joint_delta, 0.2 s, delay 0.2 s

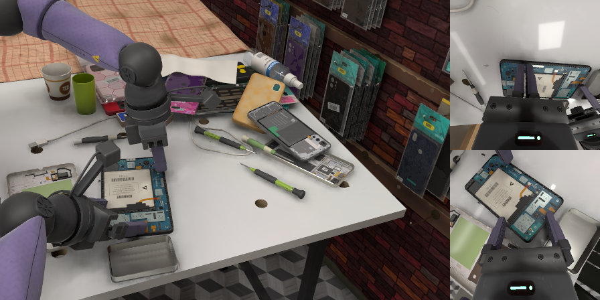R joints 56 48 -71 128 -163 55 52, 406 -37 19, 68 45 -58, 55 -84 0, 68. L joints 106 16 -108 66 -84 69 35, 498 55 30, 15 -4 -99, -23 -97 1, 3. Torso joints 202. Camera 300 -595 551, 35 73 -59, 92 -39 7

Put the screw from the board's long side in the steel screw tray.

R499496495492503502497500 L505500503499503506499502
